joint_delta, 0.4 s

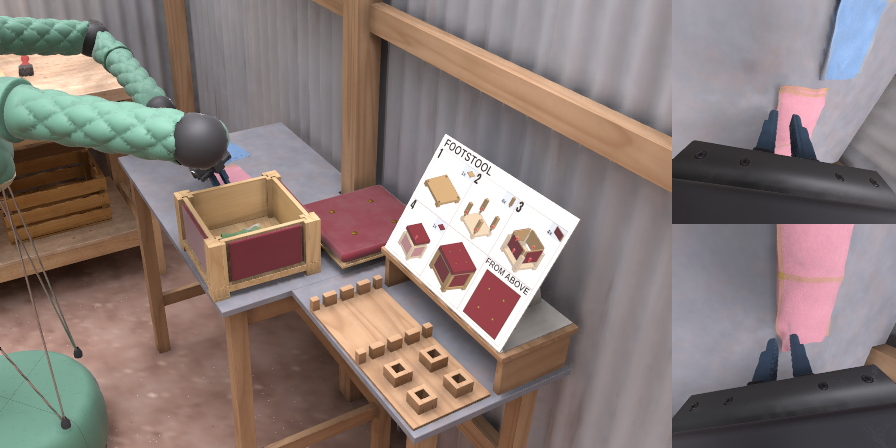R joints 88 46 -114 121 -129 66 162, 690 -161 57, 38 0 -93, 89 26 36, 18. L joints 72 33 -97 118 -140 82 2, 684 17 58, 47 0 -88, 88 2 47, 18. Torso joints 724. Base. Camera 43 -1941 1103, 42 74 -53, 87 -49 1

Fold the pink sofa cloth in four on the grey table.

R504501500502507503492500 L499500503499504500503503 B500500500
